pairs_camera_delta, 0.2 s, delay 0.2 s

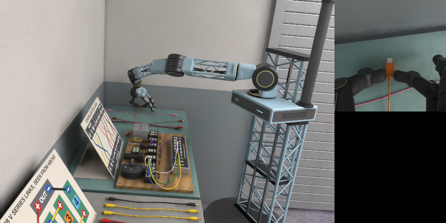R -196 -33 2408, 10 84 54, 98 1 -20, 12, tips 0 -20 157, 30 95 177, 0 16 160, -30 95 176. Base. Camera 1612, 8 -94 -32

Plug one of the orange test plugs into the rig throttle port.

position x=+10 y=-62 z=-36 rotation rx=-5.6 ry=+4.3 rz=+6.2 grip=-12 thumb thumb_x=+0 thumb_y=+9 thumb_z=-4 index index_x=+0 index_y=+0 index_z=-1 middle middle_x=+0 middle_y=-14 middle_z=-7 ring ring_x=+0 ring_y=+0 ring_z=+1 | base forward=+0 left=+0 turn_left=+0.0
